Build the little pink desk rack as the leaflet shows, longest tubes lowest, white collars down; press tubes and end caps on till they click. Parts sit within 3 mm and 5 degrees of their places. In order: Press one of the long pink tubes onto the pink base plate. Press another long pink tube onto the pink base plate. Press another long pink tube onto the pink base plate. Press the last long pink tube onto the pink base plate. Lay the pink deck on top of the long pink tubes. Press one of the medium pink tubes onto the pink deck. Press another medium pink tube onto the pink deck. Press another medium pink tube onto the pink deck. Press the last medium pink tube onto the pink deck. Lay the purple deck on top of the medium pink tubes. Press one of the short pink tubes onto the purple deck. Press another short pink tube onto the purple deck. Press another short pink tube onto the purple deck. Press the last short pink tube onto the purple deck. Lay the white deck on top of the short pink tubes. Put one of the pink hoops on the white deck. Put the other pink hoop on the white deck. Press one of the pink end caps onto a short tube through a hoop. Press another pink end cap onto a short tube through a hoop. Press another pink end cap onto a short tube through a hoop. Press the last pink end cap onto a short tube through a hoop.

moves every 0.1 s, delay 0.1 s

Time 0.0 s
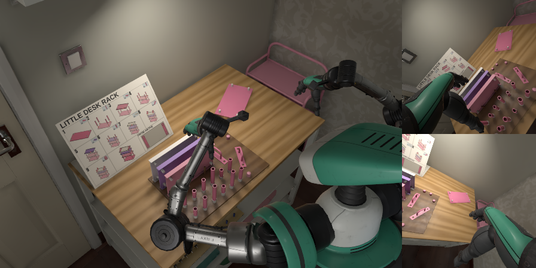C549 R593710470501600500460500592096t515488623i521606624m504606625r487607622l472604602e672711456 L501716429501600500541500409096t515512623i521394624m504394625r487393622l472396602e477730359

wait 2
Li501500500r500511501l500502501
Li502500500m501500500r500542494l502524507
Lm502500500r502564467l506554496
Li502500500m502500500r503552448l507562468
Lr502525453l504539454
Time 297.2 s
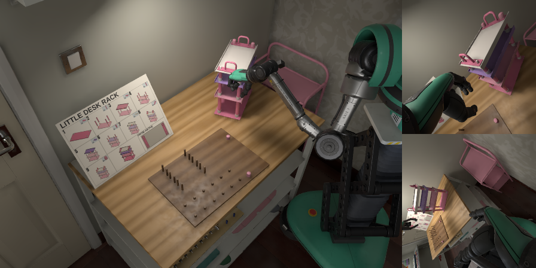C549 R694729533414512450473572564096t515488623i521606624m504606625r487607622l472604602e795701474 L535735507488599504561510421032t515477624i523429625m506429625r490459566l479461559e609719428

L487552485501496495500
L491553489501496496500
L493554493501497497500
L495554496500498498500
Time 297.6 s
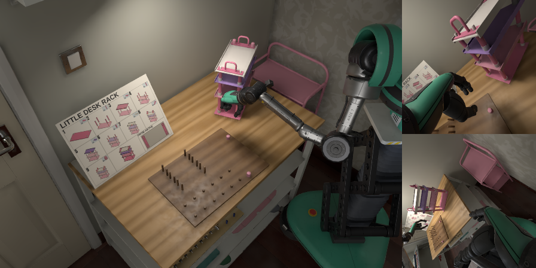C549 R694729533414513450473572564096t515488623i521606624m504606625r487607622l472604602e795701474 L530757501495600504566507425032t515477624i523429625m506429625r490459566l479461559e613721429

L497554498e496496496
L500545499e490491489
L500527499e490491489
L500512500e493495493
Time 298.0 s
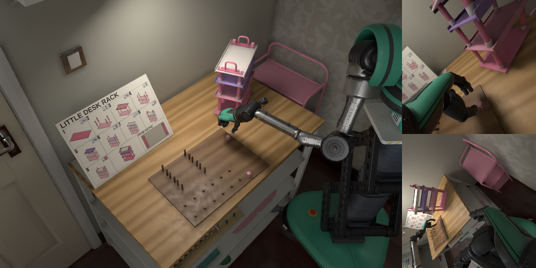C549 R694729533414513450473572564096t515488623i521606624m504606625r487607622l472604602e795701474 L529777500496600504567505426032t515477624i523429625m506429625r490459566l479461559e611719426

L500504500e494495494
L501502500e495495494
Le494495494
hold
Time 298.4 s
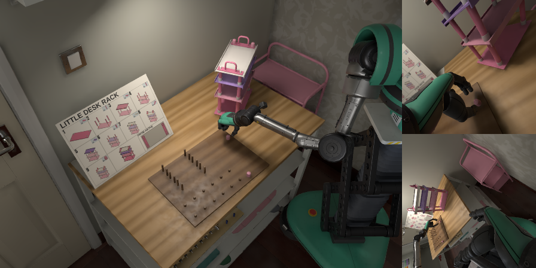C549 R694729533414512450473572564096t515488623i521606624m504606625r487607622l472604602e795701474 L529779500496600504567506426032t515477624i523429625m506429625r490459566l479461559e608717424

L500500500
hold
hold
L500507500t500498500i500501500m500503500e494495497
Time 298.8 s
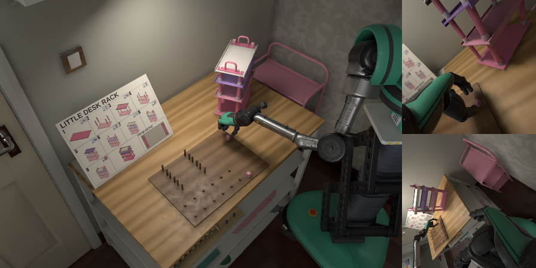C549 R694729533414513450473572564096t515488623i521606624m504606625r487607622l472604602e795701474 L529779500496600504567506426032t515477624i523429625m506429625r490459566l479461559e608717424

L499515499i501500500m500501500e490493495
L499520498t500493499i500502500m500503499r500500499l500500499e491496498
L499521499t500498500i500503500m500501500r500501500l500500501e496501503
L500513500t500496500i500502500m500502500l500499500e499502504
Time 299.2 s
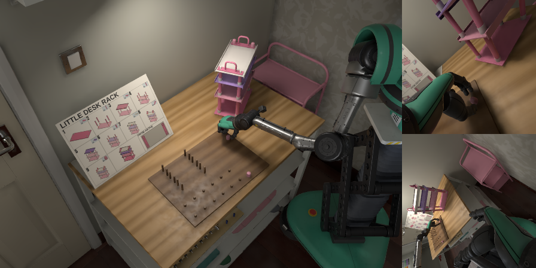C549 R694729533414512450473572564096t515488623i521606624m504606625r487607622l472604602e795701474 L529786500496600504567506426025t515472624i524431625m506432625r490459565l479461559e605715423

Lt500502501m500500501l500500501e500501502
L501500500t500498500m500501500
Lt500499500i500502500m500502500
Lt500495500i500504500m500505500
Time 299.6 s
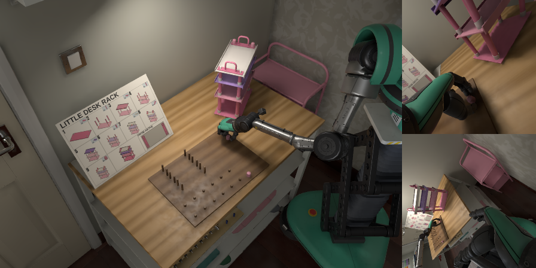C549 R694729533414512450473572564096t515488623i521606624m504606625r487607622l472604602e795701474 L529787500496600504567506426024t515471624i524432625m506433625r490460566l479461560e605716424

hold
Lt500496500i500504500m500505500
Lt500496500i500504500m500505500
Lt500496500i500504500m500505500
